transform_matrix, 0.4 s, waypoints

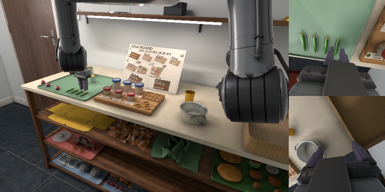R 315 -337 958, 32 -13 -94, -39 -92 0, 94. L 310 485 848, 0 0 -100, 0 -100 0, 22. Base. Camera -441 -272 1289, 82 38 -43, 43 -90 3
right matrix: 0.865 -0.389 0.316 0.315 -0.367 -0.921 -0.130 -0.337 0.342 -0.003 -0.940 0.958; gripper: 0.094
left matrix: 1.000 0.004 0.005 0.310 0.004 -1.000 -0.003 0.485 0.005 0.003 -1.000 0.848; gripper: 0.022
base: 0.000 0.000 0.000

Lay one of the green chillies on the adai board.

right matrix: 0.865 -0.389 0.316 0.316 -0.367 -0.921 -0.130 -0.338 0.342 -0.003 -0.940 0.958
left matrix: 1.000 0.004 0.005 0.309 0.004 -1.000 -0.003 0.484 0.005 0.003 -1.000 0.822
